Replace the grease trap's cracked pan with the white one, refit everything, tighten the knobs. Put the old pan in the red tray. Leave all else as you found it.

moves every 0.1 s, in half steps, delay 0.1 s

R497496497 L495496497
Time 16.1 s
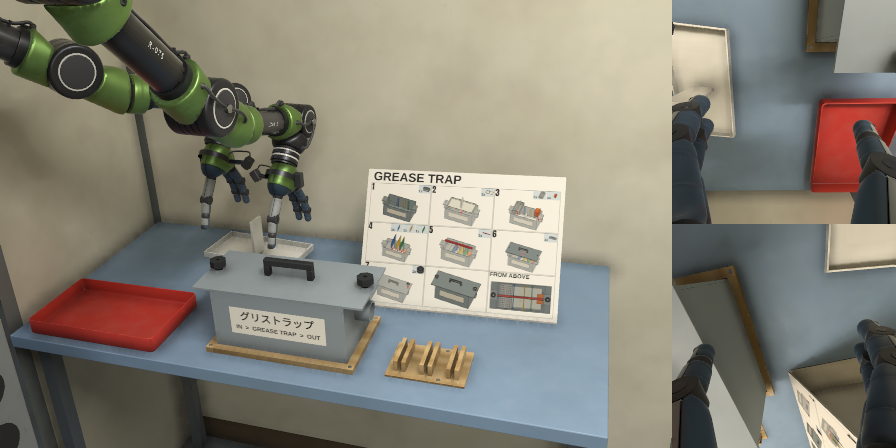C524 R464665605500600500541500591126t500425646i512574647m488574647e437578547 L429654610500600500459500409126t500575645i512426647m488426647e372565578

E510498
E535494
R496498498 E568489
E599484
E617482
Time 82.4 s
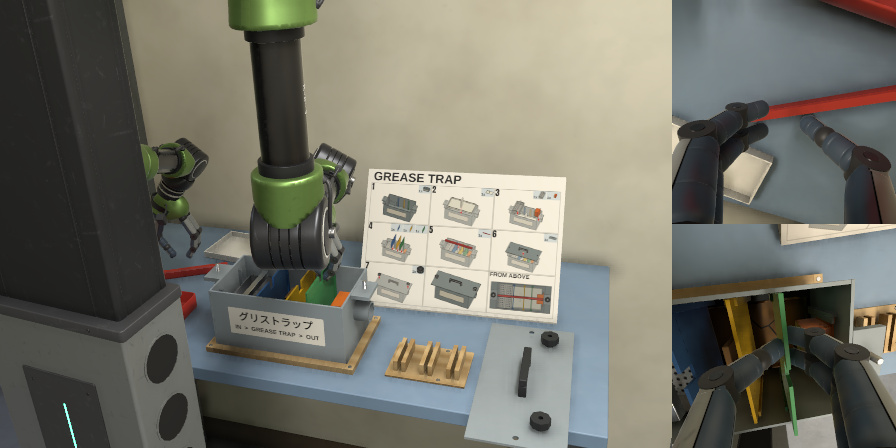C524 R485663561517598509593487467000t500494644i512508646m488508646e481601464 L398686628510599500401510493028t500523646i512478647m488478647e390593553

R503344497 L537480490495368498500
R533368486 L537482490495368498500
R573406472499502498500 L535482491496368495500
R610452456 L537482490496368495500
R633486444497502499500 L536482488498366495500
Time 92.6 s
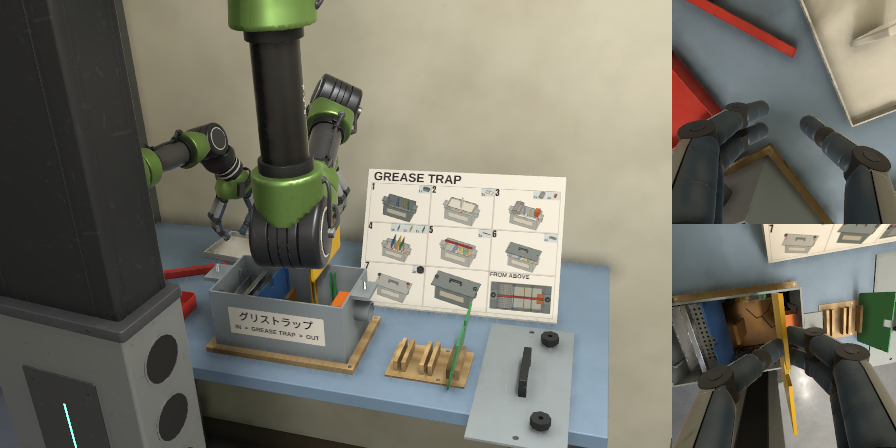C524 R495637557517598508593487466000t500493644i512508646m488508646e480602465 L430673622486599501584511553028t500523646i512478647m488478647e389599534

R641540428497500497500
R641552428
R637564429497498497500
R632576432
R615598439
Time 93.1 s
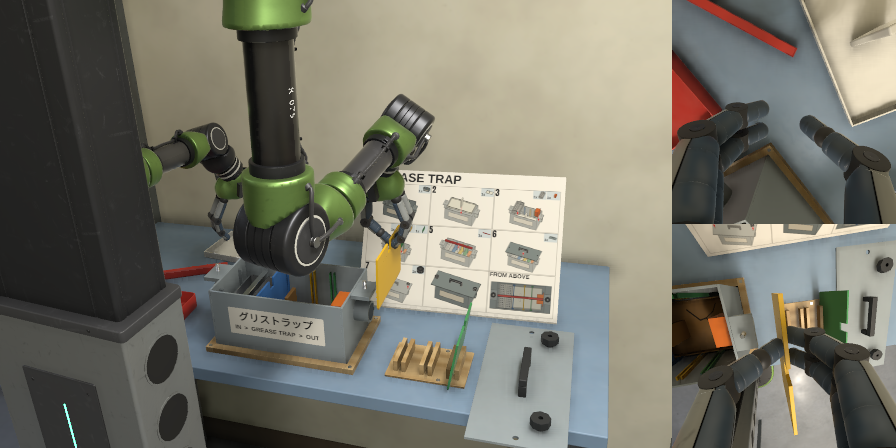C524 R523647543517598507593486467000t500493644i512508646m488508646e477601465 L430673622486599501584511553028t500523646i512478647m488478647e389599534

R593616448
R559624465
R529616481
R509582492
hold
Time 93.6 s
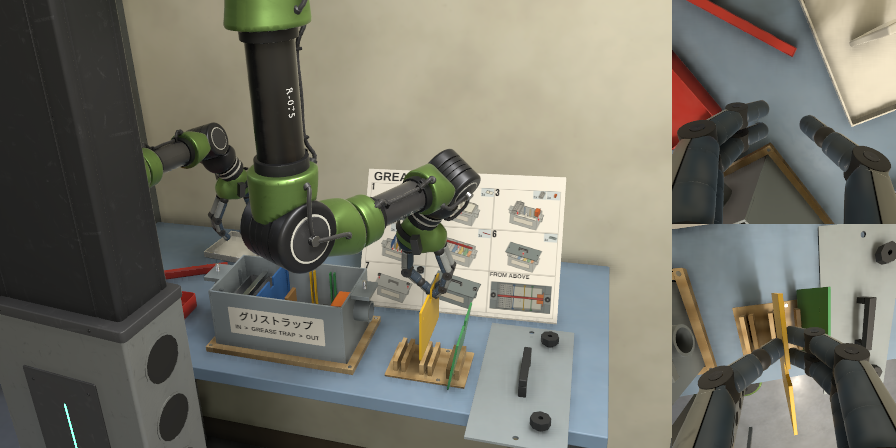C524 R536669536517598507593486467000t500493644i512508646m488508646e479602468 L430673622486599502584511553028t500523646i512478647m488478647e389599534

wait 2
Rt500530480i500474485m500473484
hold
R497500499
R496502502499498498500
R495510502
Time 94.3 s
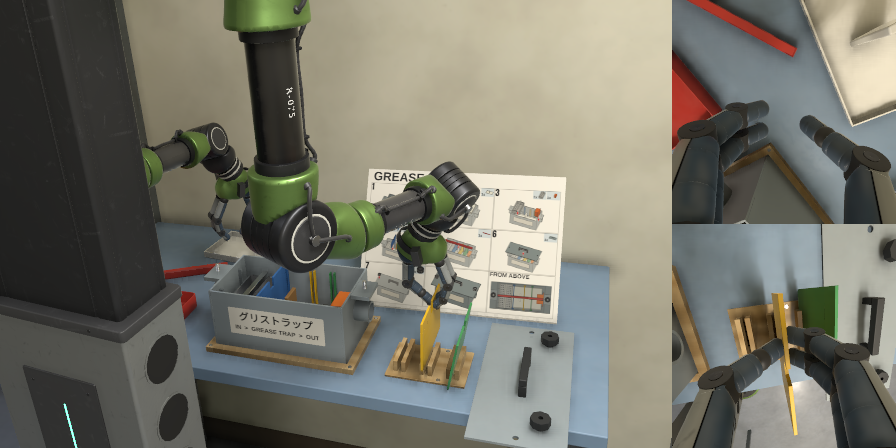C524 R536672536518598507593485467000t500493644i512508646m488508646e479602468 L430673622486599502584511553028t500523646i512478647m488478647e389599534

R496522502
R497534499
R499544498
R505540496503500507500
R516526493508500523500
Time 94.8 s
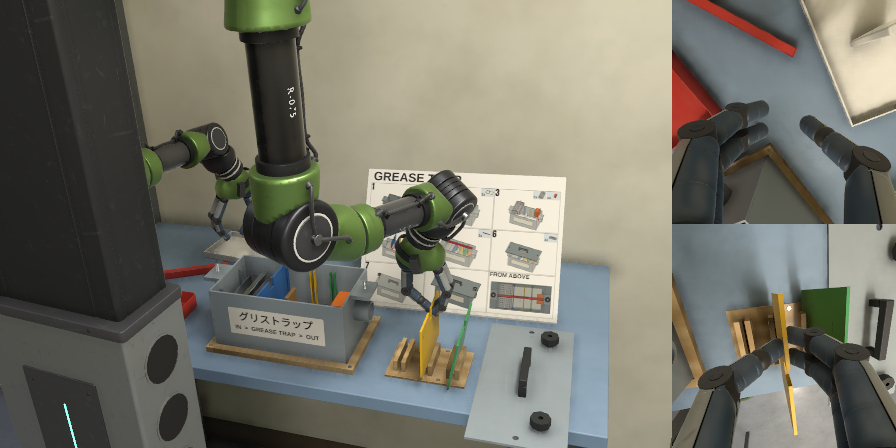C524 R535678537518598506593485468000t500493644i512508646m488508646e481602470 L430673622486599502584511553028t500523646i512478647m488478647e389599534

R523510492510500528500
hold
hold
hold
hold
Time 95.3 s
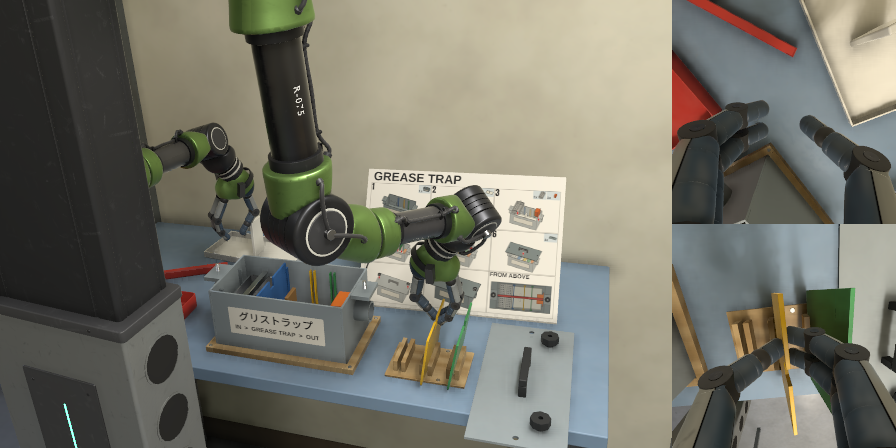C524 R538681536505599511595498467000t500493644i512508646m488508646e485602473 L430673622486599502584511553028t500523646i512478647m488478647e389599534

hold
hold
R499500498t500516492i500486493m500485493
R499498498t500499500i500499500m500499500
Rt500499500i500501500m500501500
Rt500498500i500503500m500503500
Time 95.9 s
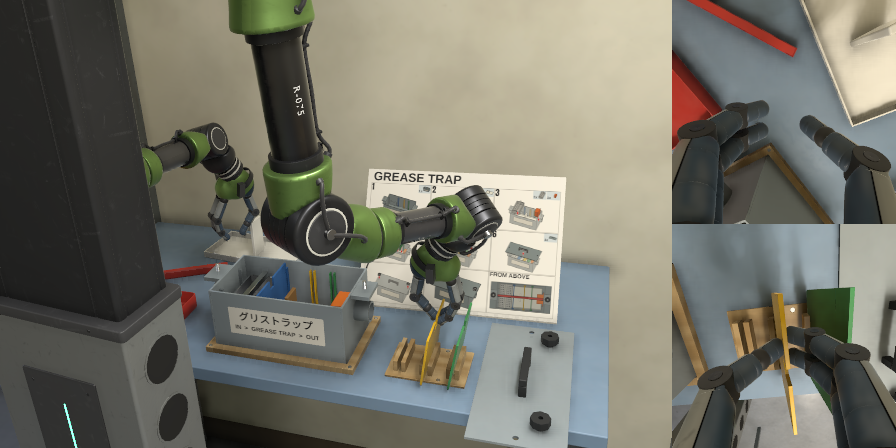C524 R538680536505599511595498467000t500491645i512509646m488508647e485602473 L430673622486599502584511553028t500523646i512478647m488478647e389599534

R499498498t500497500i500504500m500504500
R497492499t500492500i500508500m500508500
R493464503t500490500i500508500m500508500
R481434512
R450422535501500497500
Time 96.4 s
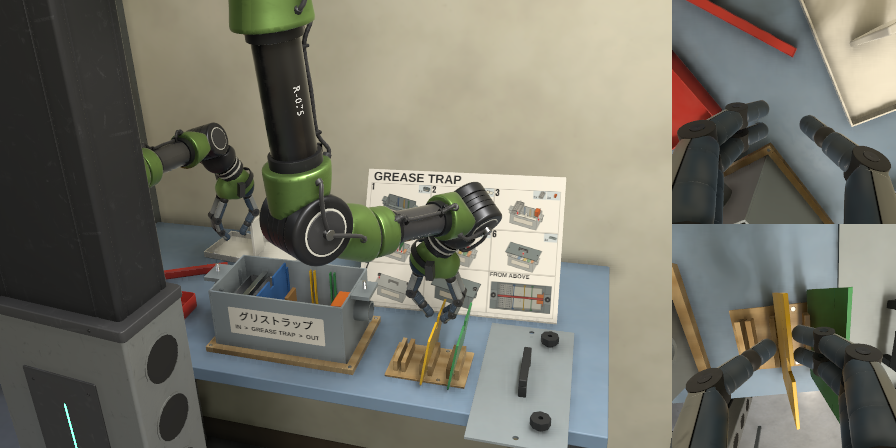C524 R537676536506599511595498467019t500482645i512518646m488518647e484602472 L430673622486599502584511553028t500523646i512478647m488478647e389599534

R413430560498500496500
R385448581500500496500
R371462589499500494500
R364472588t500500501
R357478582500500496500
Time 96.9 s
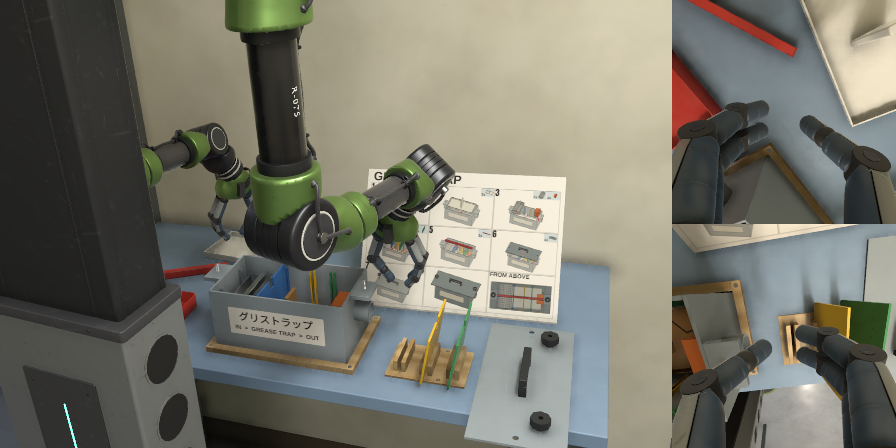C524 R516665552510599510594494467022t500480645i512519646m488519647e480602468 L430673622486599502584511553028t500523646i512478647m488478647e389599534

R352482571500500496500
R345482561499500494500
R341482550502500495500
R338482540502500495500
R338490534500500496500
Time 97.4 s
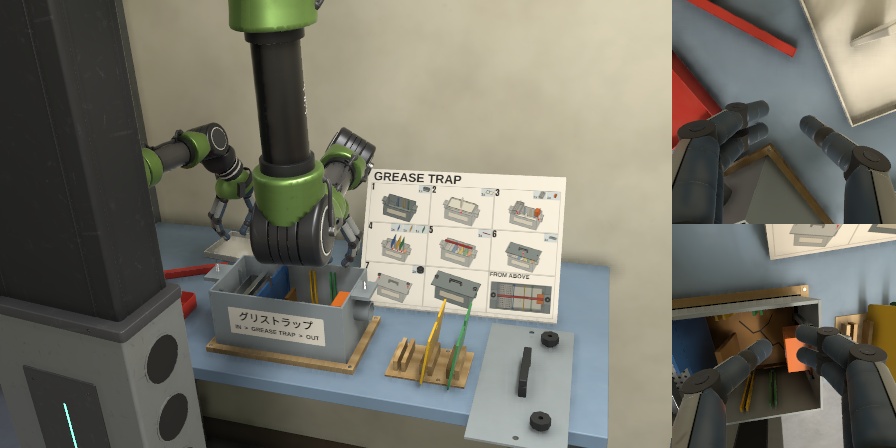C524 R485661565515599509594489467022t500480646i512519646m488519647e481602468 L430673622486599502584511553028t500523646i512478647m488478647e389599534

R342502528500500496500
R370524522
R406542515
R447540508
hold
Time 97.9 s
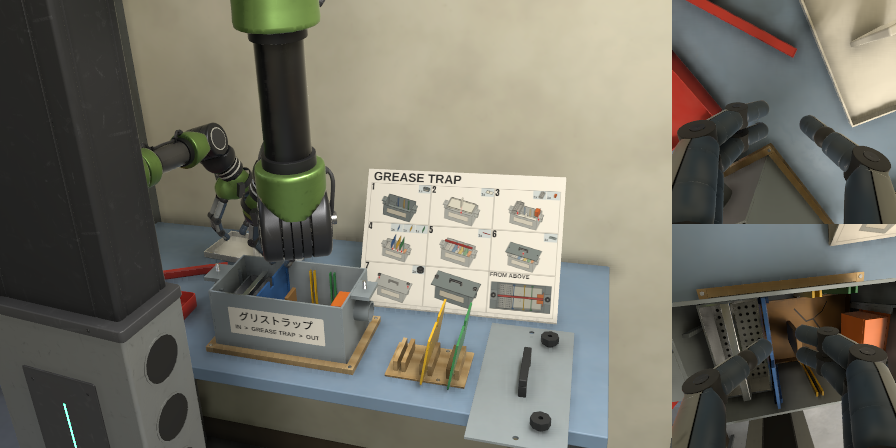C524 R461665569517598508593486467022t500480646i512519646m488519647e481602473 L430673622486599501584511553028t500523646i512478647m488478647e389599534

R493508499
hold
hold
hold
R499516498500502500500t500506500i500496500m500495500 Lt500499500
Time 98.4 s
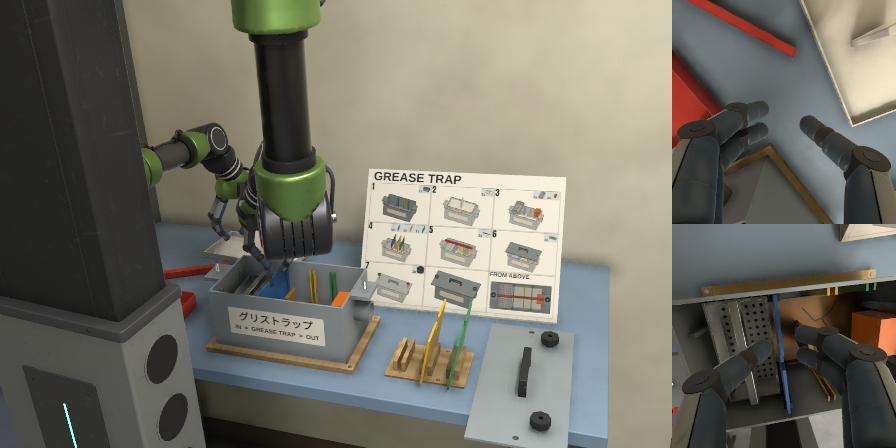C524 R460667569517598509594487467022t500480646i512519646m488519647e481602474 L430673622486599502584511553028t500523646i512478647m488478647e389599534

R497532497
R497540497t500506500i500496501m500494500
R499538498t500506499i500495500m500494499
R499524498t500506500i500495500m500494500
Rt500506500i500494500m500495500
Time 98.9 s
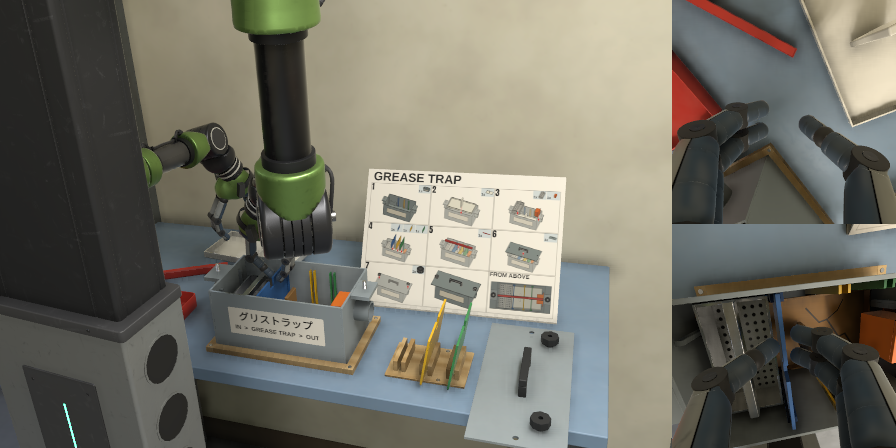C524 R459673569517598508593487466007t500488646i512514647m488512647e481602475 L430673622486599501584511553027t500523646i512478647m488478647e389599534

Rt500505500i500495500m500495500
Rt500500499i500495500m500499500
Rt500502499i500499499m500498499
Rt500514493i500490495m500489495
Rt500527485i500481490m500480490
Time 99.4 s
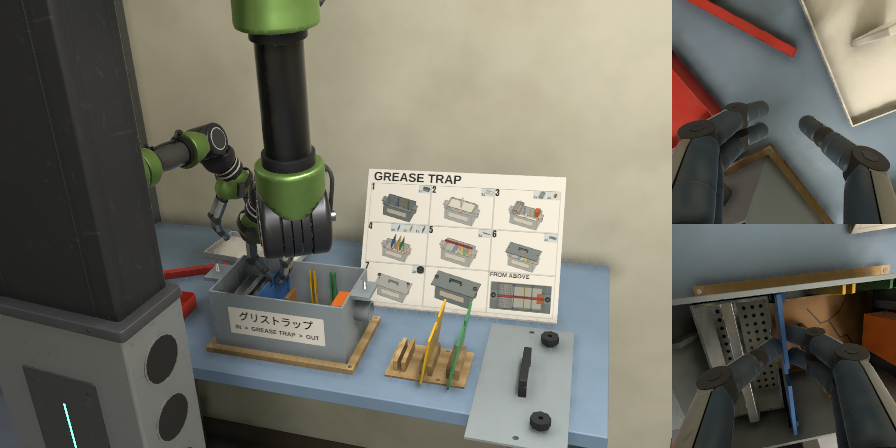C524 R459674569517598509593487466001t500491646i512509647m488509647e481602475 L430673622486599502584511553027t500523646i512478647m488478647e389599534

R501496497t500533477i500474486m500473485
R501478497i500474486
R501454497t500531479m500473485
R501416497
R501384497 L503498492
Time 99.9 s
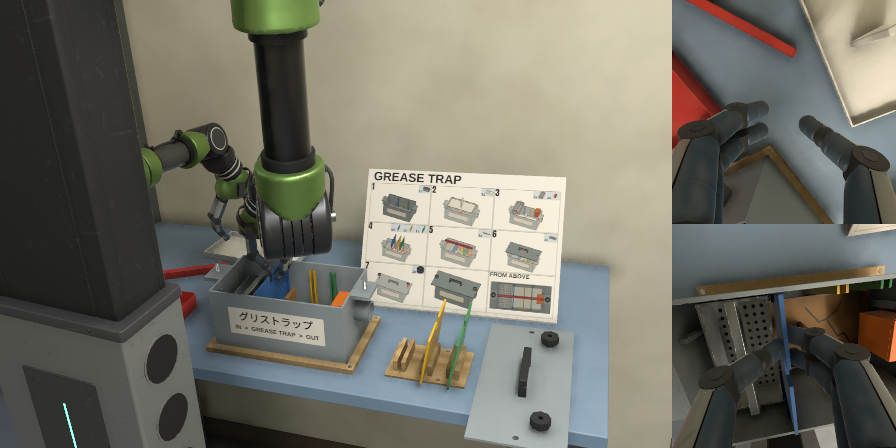C524 R459668569517598509593487467000t500494644i512508646m488508646e481602474 L430673622486599501584511553027t500523646i512478647m488478647e389599534

R499358498 L511490465500512500500
R505350496 L522482431500526500500
R527362482 L536472393500546500500
R556388464499502498500 L544466365500562500500
R592426445 L548462350500574500500
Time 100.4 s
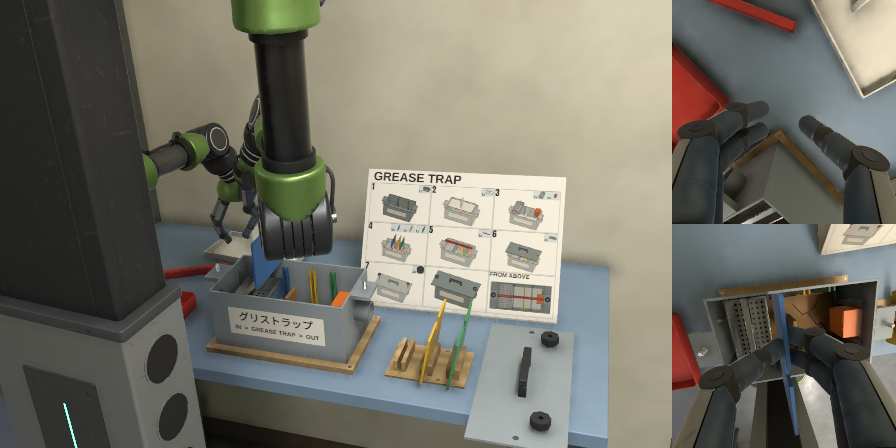C524 R463641567517598509593487466000t500494644i512508646m488508646e481602472 L435669608486599505593511534027t500523646i512478647m488478647e385601524

R614456437 L550462345499580498500
R630482432497502497500 L551470342499580498500
R632498433 L549482348497576499500
R636512436 L541506373498562501500
R637524438 L531528406498546501500
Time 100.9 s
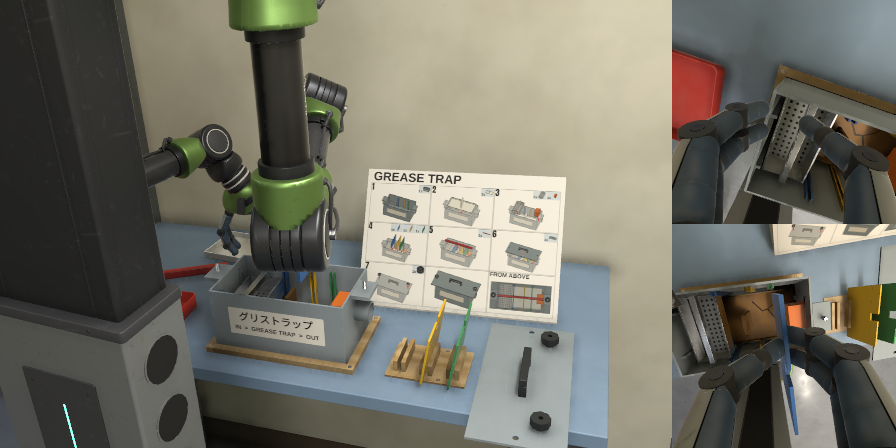C524 R488636554517598508593486465000t500494644i512508646m488508646e480601462 L445664577490599512598512481027t500523646i512478647m488478647e376601510

R636536441497498497500 L517530444497526499500
R635550443
R629568446 L502506490
R620588450
R592612462
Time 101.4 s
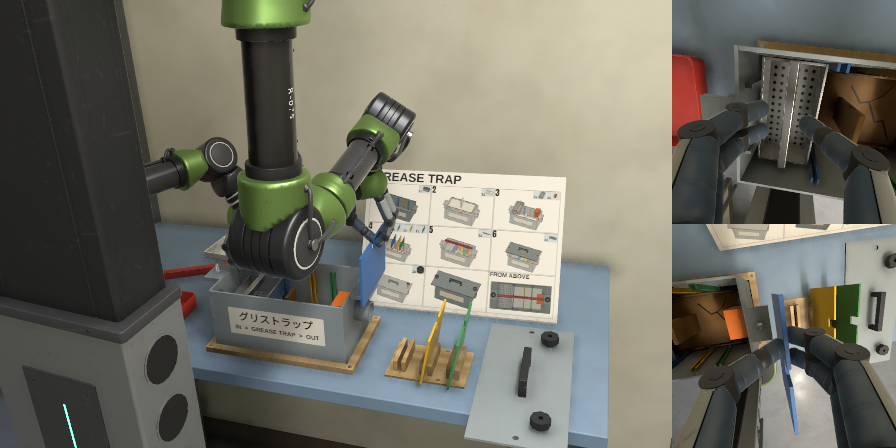C524 R515647543518598507593486466000t500494644i512508646m488508646e476601461 L448668571492599511595511470027t500523646i512478647m488478647e374601509

R562628473
R533628486
R514612492t500530480i500474485m500472484
R503576497
hold
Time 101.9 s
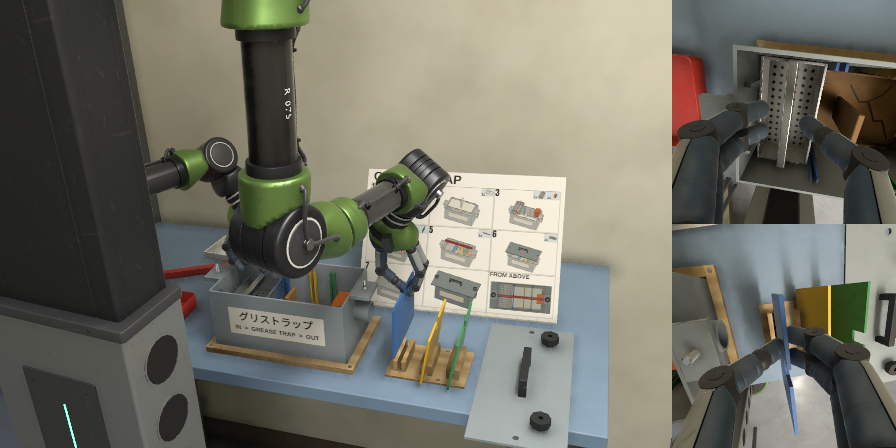C524 R524670540518598506593485466000t500494644i512508646m488508646e476601464 L448668571492599511595511470027t500523646i512478647m488478647e374601509

hold
hold
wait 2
R498502501500498500500
R496506502
R496516502
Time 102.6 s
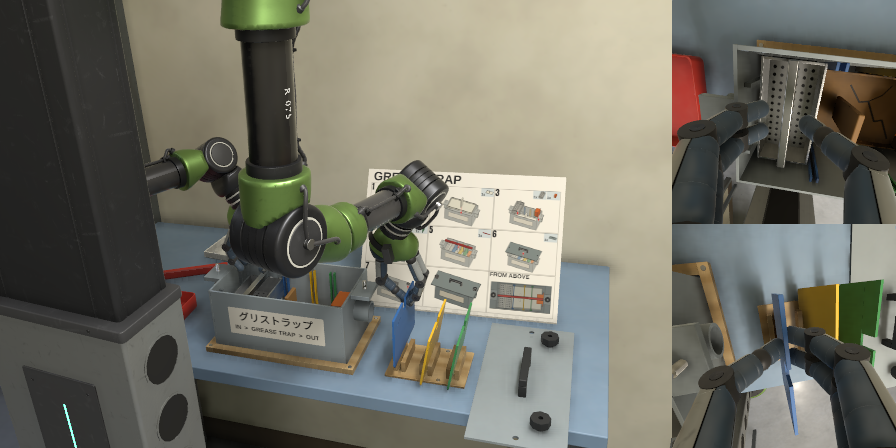C524 R524672540518598507593485467000t500494644i512508646m488508646e477601464 L448668571492599511595511470027t500523646i512478647m488478647e375601509

R498528501
R499538498
R501542497499500503500
R511532495505500515500
R521516493509500526500
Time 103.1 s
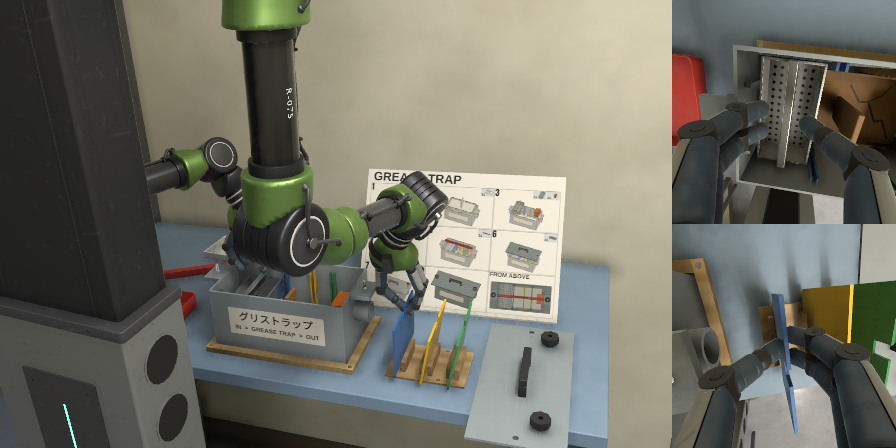C524 R524679540517598506593486467000t500494644i512508646m488508646e478601466 L448668571492599511595511470027t500523646i512478647m488478647e375601509

R520504491509500525500
Rt500529481m500472483
hold
R499500498501500502500
hold
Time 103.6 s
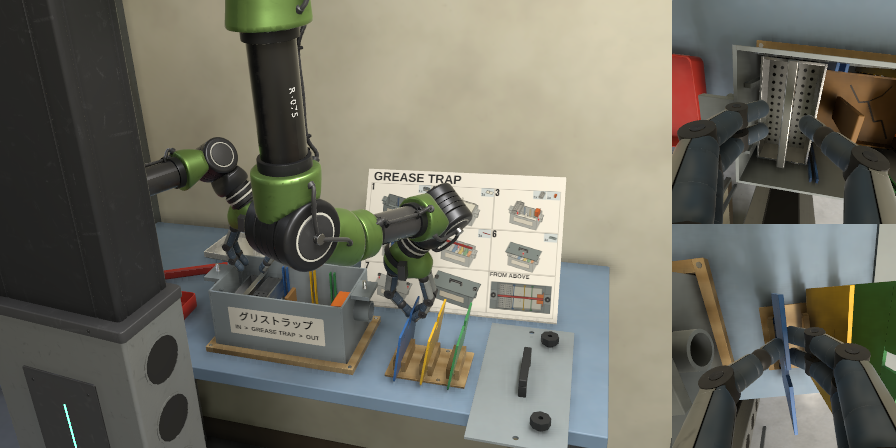C524 R526680539505599511594498467000t500494644i512508646m488508646e480602469 L448668571492599511595511470027t500523646i512478647m488478647e375601509

hold
Rt500516492i500486494m500485493 L498526496503502501500t500494500i500506500m500505500
R499498498t500501500i500499500m500499500 L499550494
Rt500499500i500501500m500501500 L498564495t500494500i500506500m500505500
Rt500498500i500503500m500502500 L498558496t500494500i500506500m500505500
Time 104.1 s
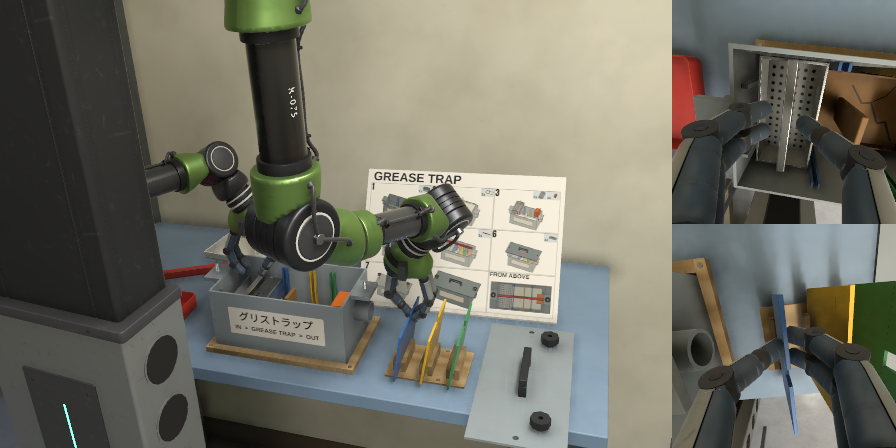C524 R526680539505599511594499467000t500492645i512509647m488509647e481602469 L448673570492599512594512469018t500518646i512483647m488482647e375601509

Rt500497499i500503499m500503499 L497538499t500494500i500506500m500505500
R497490499t500491500i500508500m500507500 Lt500494500i500506500m500505500
R498458501499496498500t500482500i500516500m500516500 Lt500500499i500501500m500506500
R498428501500486496500t500476501i500522500m500522500 Lt500498499i500503499m500501500
R499436503501450488500t500473501i500526500m500526500 Lt500485493i500512495m500510496
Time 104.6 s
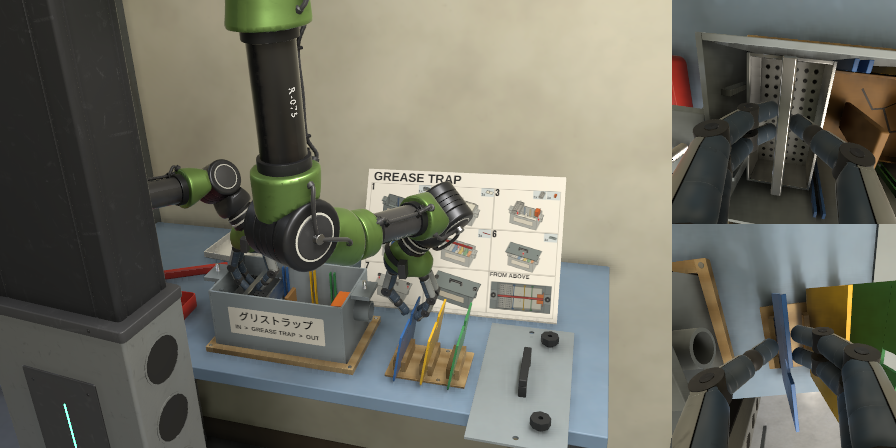C524 R526677540505599511595498468024t500479645i512521647m488520647e480602469 L448679570492599512594512469010t500514646i512487648m488487647e375601510

R498466505502414480500t500478500i500522500m500522500 L499500498t500473485i500522489m500519490
R498496510506386473500i500514500 L499500498t500466478i500528485m500526485
R494510511509374474500
R490514513514370477500 Lt500469480i500528485m500526486
R486512513516370482500 L499494498
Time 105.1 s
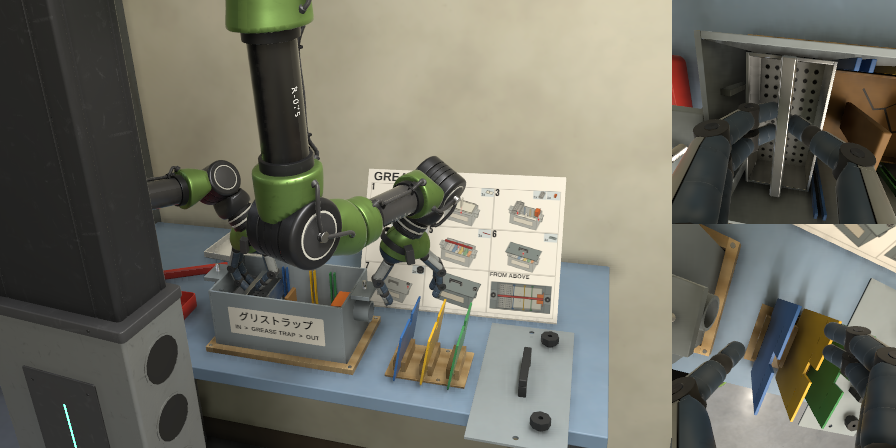C524 R526672542511597521593483532074t500454645i512545647m488545647e482602471 L448679570492599512594512469005t500510644i512488647m488488646e375601510

R481508512519368488500 L499476498
R478502514517368495500 L499452498
R475496517513366501500 L499414498
R473490518509366507500 L499380498
R469484520504366509500 L497356503
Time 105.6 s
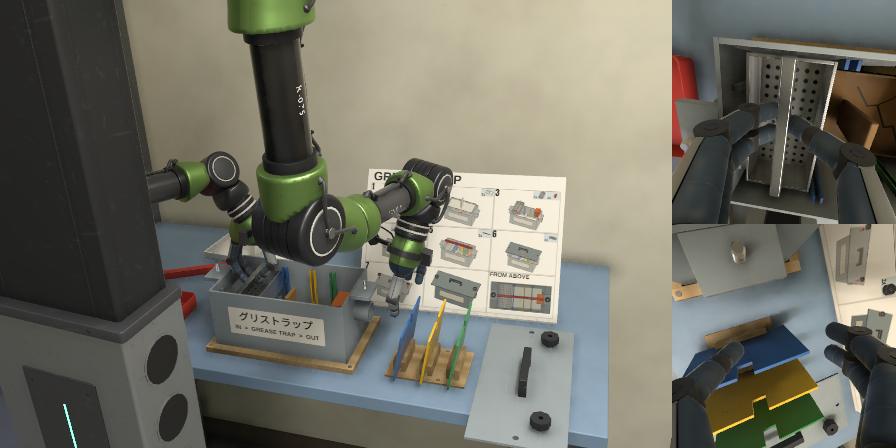C524 R522673545489593534529470591075t500453645i512546647m488545647e484602474 L448670570492599513594512469005t500510644i512488647m488488646e374601508

R466480517498366512500 L493352514498504501500
R464476518493366509500 L480380554498516501500
R462474517488366507500 L465422596496530500500
R457474517485366505500 L454468629494540501500
R454474516483366501500 L447506643494546501500
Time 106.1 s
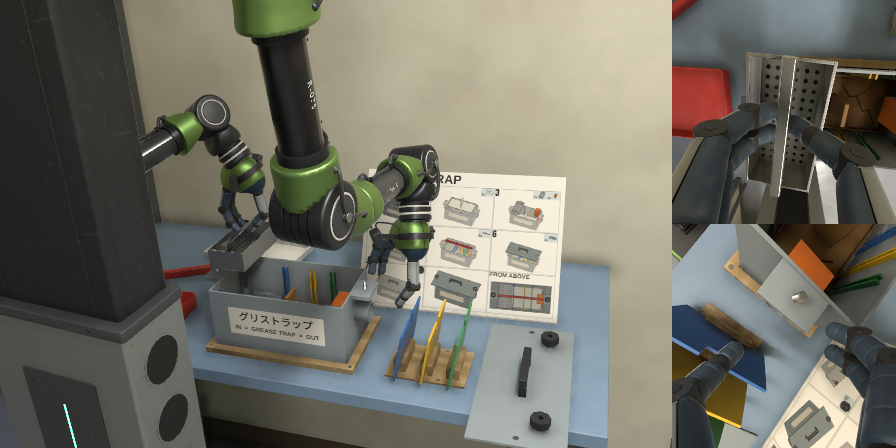C524 R515669549461592505444472578075t500453645i512546647m488546647e488600484 L445647580494599512591511460005t500510644i512488647m488488646e380602515

R453476516481366495500 L443538640496548502500
R449478513481366491500 L443564630498546501500
R447480508483368486500 L448590610500542500500
R445484504487368484500 L454612590500536500500
R444486502489368481500 L466634563503526501500t500470481m500527485
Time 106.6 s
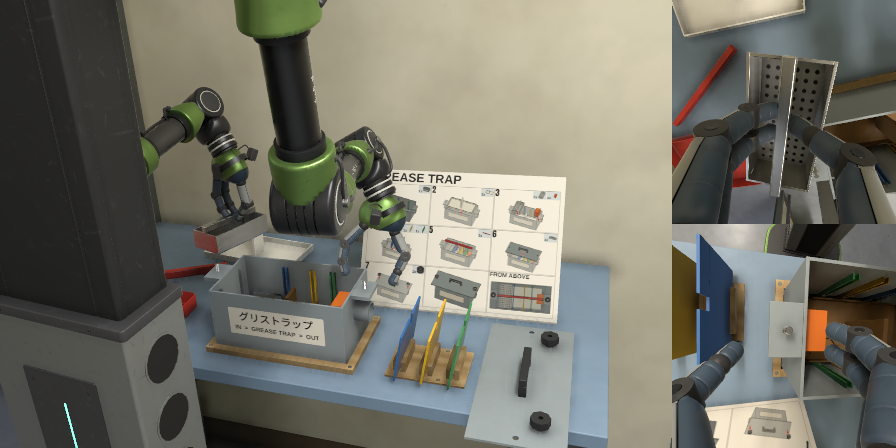C524 R505665551483591462402482501075t500453645i512546647m488546647e483600486 L434658607497599511574509433005t500510644i512488647m488488646e389599535

R444490502493366479500 L480646539503516501500
R445494500497366477500 L490640517503508501500
R449500498501370478500 L495622504
R457520497505390482500 L499590498
R465536495505414487500 L500560496
